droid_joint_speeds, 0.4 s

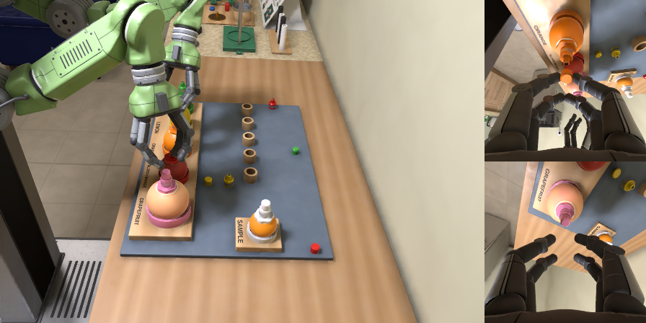R joints -11 -45 88 79 41 -149 33, 420 -215 1069, 17 -30 -94, 87 50 0, 28, tips 19 -22 146, 18 22 147, -18 22 147, -18 -22 147. L joints -7 -33 86 56 92 -142 -120, 410 12 1040, -14 -56 -82, 97 -26 1, 13, tips 18 16 147, 18 -13 146, -18 -8 144, -18 7 143. Torso joints 806. Base. Camera 519 -843 1604, 6 76 -65, 100 -3 6

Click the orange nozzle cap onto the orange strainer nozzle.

[0.00, 0.00, 0.00, 0.00, 0.00, 0.00, 0.00, 0.78, 0.000, 0.000, 0.000, 0.000, 0.000, 0.000, 0.000, 0.000, 0.000, 0.000, 0.000, 0.000, -0.33, 0.05, 0.07, 0.00, -0.44, -0.13, 0.29, 1.00, 0.000, 0.000, 0.000, 0.000, 0.000, 0.000, 0.000, 0.000, 0.000, 0.000, 0.000, 0.000, 0.000, 0.000, 0.000, 0.000]
